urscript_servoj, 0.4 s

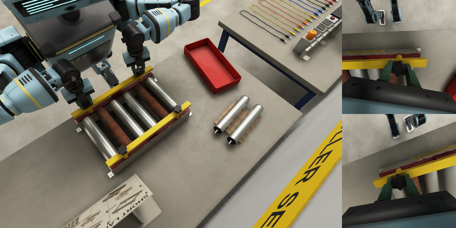R joints 135 43 -91 137 104 -89 101, 334 -149 947, 0 -1 -100, 12 99 -1, 33. L joints 133 41 -89 137 -77 89 -100, 335 140 948, 0 0 -100, 27 96 0, 34. Torso joints 361. Base. Camera 920 -201 1716, -35 34 -87, 66 75 3
servoj([2.3494, 0.7443, -1.5833, 2.3988, 1.8102, -1.5519, 1.7662]) # right
rq_move(178) # right
servoj([2.3211, 0.7198, -1.5527, 2.3870, -1.3394, 1.5590, -1.7508]) # left
rq_move(177) # left
set_torso([0.361])
set_base([0.000, 0.000, 0.0000])

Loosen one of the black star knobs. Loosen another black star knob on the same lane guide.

servoj([2.2844, 0.7417, -1.5162, 2.3936, 1.8001, -1.6015, 0.8554]) # right
rq_move(201) # right
servoj([2.3864, 0.7191, -1.6237, 2.3855, -1.3260, 1.5080, -0.8317]) # left
rq_move(201) # left
